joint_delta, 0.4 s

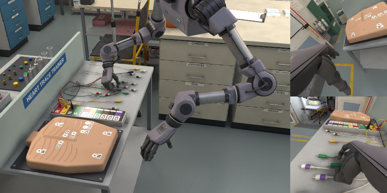R joints -14 27 93 68 -74 -43, 274 -297 10, -39 28 -88, 71 69 -10, 12, tips 15 28 108, 23 65 110, 5 44 75, -11 40 67, -27 38 60. L joints -34 37 124 15 -50 26, 328 383 140, 0 0 -100, -100 0 0, 96, tips 15 12 123, 26 -105 124, 5 -106 125, -16 -106 122, -40 -102 103. Torso joints 616. Base. Camera 736 1254 1044, -32 -77 -56, -92 39 -1

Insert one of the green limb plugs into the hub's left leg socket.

R506489476494502479501t500501500i500499500m500500500r500500501l500500500 B500500500
